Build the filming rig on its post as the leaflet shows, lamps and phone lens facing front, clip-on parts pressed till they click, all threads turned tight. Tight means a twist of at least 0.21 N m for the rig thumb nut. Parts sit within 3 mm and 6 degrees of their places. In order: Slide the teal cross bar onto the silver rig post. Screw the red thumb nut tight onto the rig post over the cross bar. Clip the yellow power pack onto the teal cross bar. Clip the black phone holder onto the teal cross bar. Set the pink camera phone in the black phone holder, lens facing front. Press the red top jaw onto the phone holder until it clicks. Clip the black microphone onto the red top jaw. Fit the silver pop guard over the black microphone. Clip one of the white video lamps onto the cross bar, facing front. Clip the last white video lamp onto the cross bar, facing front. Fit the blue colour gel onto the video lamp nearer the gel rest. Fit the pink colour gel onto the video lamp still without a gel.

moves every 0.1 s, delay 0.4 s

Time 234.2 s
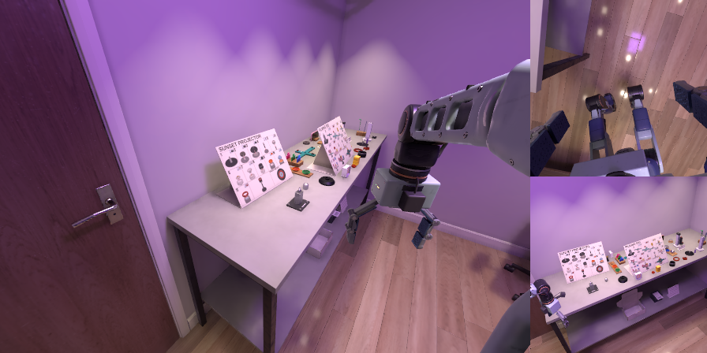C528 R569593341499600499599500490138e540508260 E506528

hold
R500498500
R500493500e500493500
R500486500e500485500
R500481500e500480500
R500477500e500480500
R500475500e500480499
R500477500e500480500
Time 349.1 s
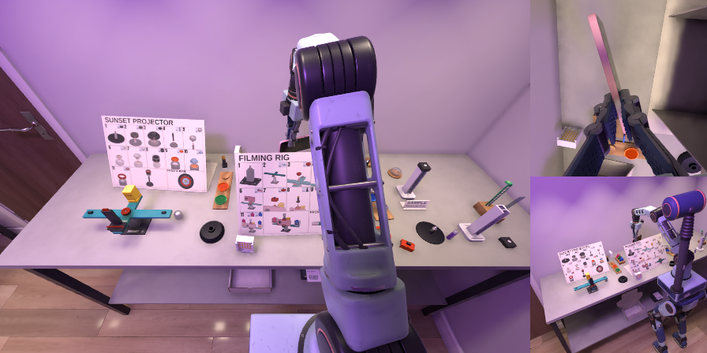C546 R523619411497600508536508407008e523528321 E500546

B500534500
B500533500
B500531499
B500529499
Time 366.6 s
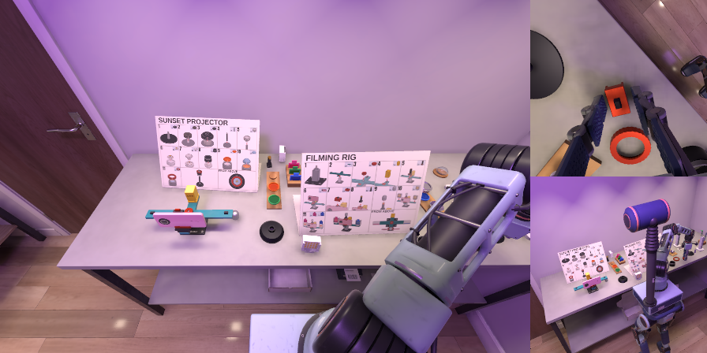C546 R676668335500600500452500412037e600561312 E500546

hold
hold
R500482500
R500461500
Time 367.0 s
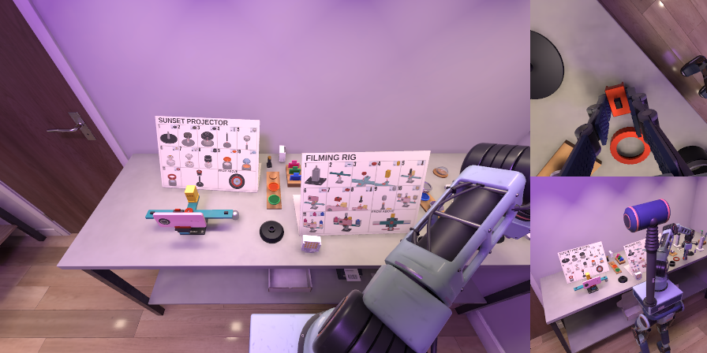C546 R676668335500600500452500412025e600561312 E500546

R500445500
R499440500
R497436500499496500500
R491438500499491500500
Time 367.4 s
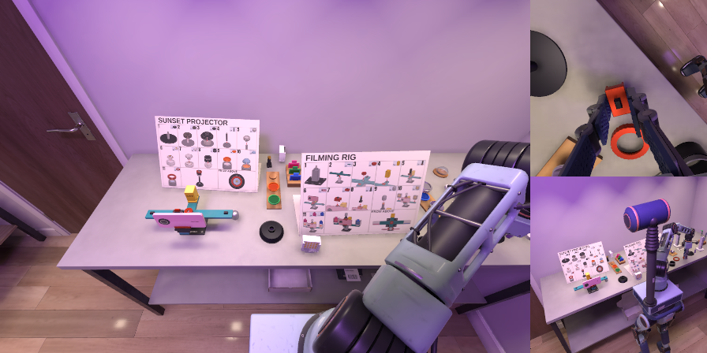C546 R676662335500600500452500412025e599560311 E500546

R470452500500486501500
R448470499500481501500
R438478500499478500500
R436479501498477501500
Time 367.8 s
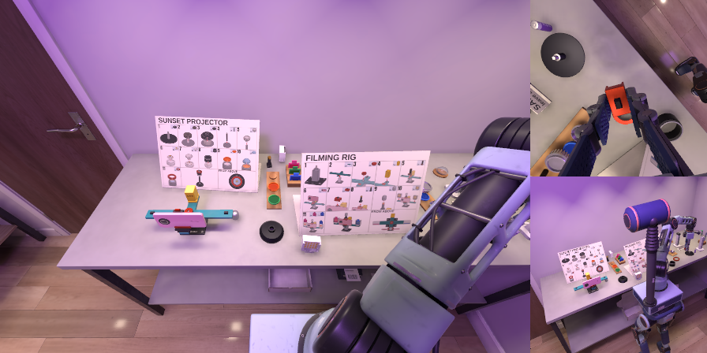C546 R675636335501600500456501410025e594547308 E500546

R436480501499475501500
R437481500499475501500
R435480501499473501500
R437479505499472501500
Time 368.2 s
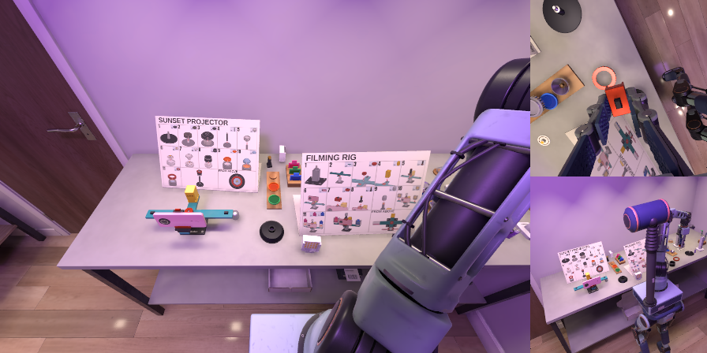C546 R653622335501600501484501401025e578527304 E500546

R441478516499469501500
R444477526499466501500
R449478535499466501500
R450479540499467501500
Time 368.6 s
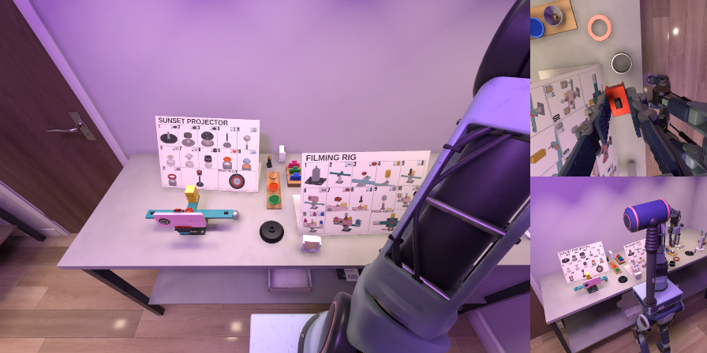C546 R625613335501600501523500403025e558511293 E500546

R448480538499470501500
R445482534500472501500
R442483530500473501500
R442485526500475501500
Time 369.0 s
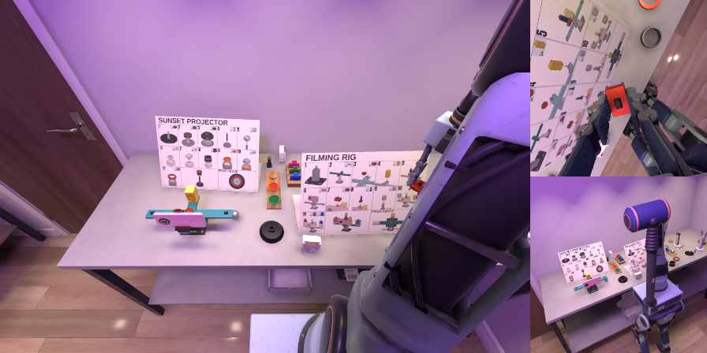C546 R601603347501600500567500426025e547505283 E500546

R438487522500476501500
R437488518501477501500
R436491514501478500500
R435494510500479500500
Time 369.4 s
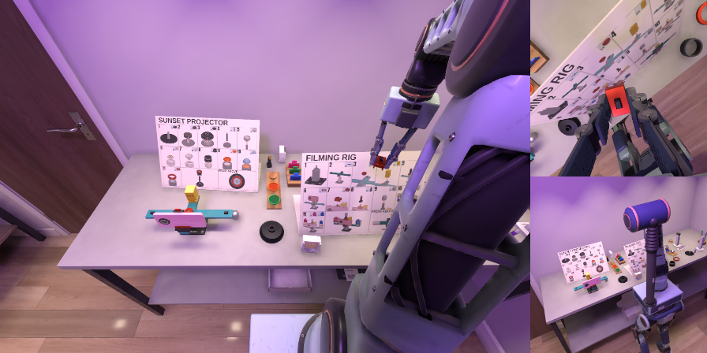C546 R577595361500600499592499461025e542505283 E500546

R434498506500479501500
R433501502500479501500
R433504497500479501500
R434507493500479501500
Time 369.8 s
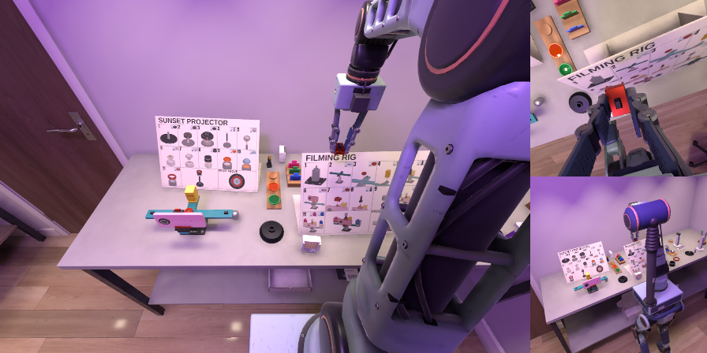C546 R549590368501600500600499495025e537504282 E500546

R435509489500479501500
R437510485500479501500
R437511481500478501500
R438512477500477501500
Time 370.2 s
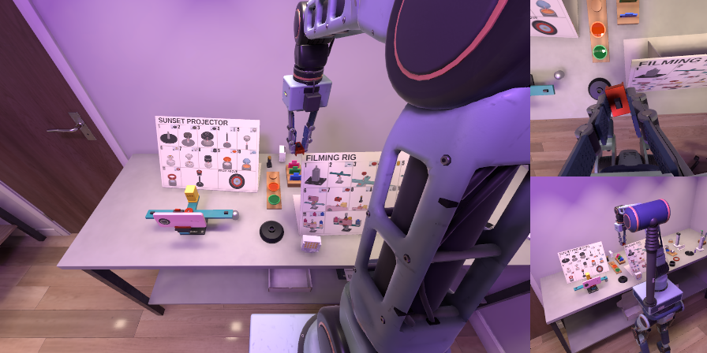C546 R519591368501600500596499527025e532504282 E500546

R441513473500477500500
R444514469500476500500
R445516465500474501500
R447517462499473501500
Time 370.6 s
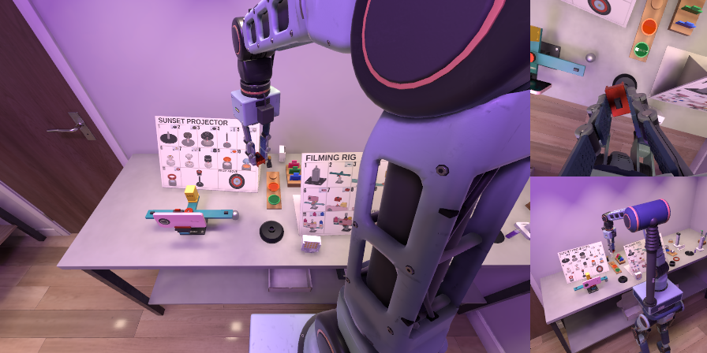C546 R491596360500600500582500557025e527505282 E500546

R449517464499472501500
R449518467500472501500
R451516478500476501500
R452514487500480500500
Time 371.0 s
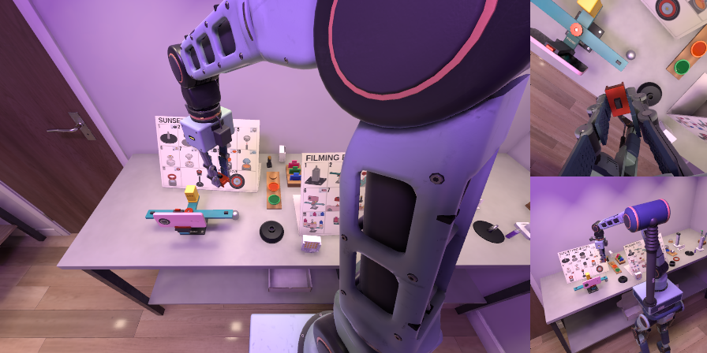C546 R467603346501600500555499584025e522505282 E500546

R457513496500484501500e474514517
R464513499500488501500
R476513500500491501500
R486514500500494501500
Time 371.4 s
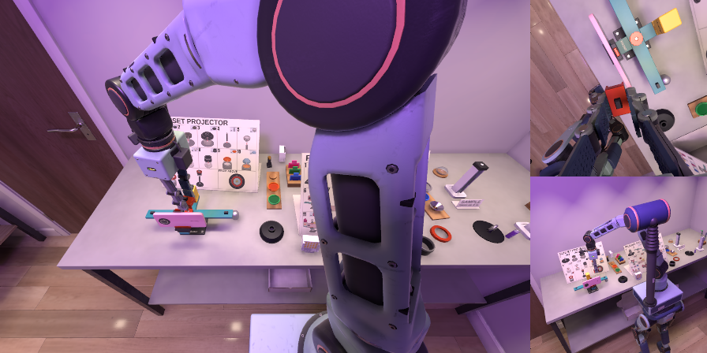C546 R445610333501600500519500598025e514508286 E500546

R494509500500497501500
hold
hold
hold
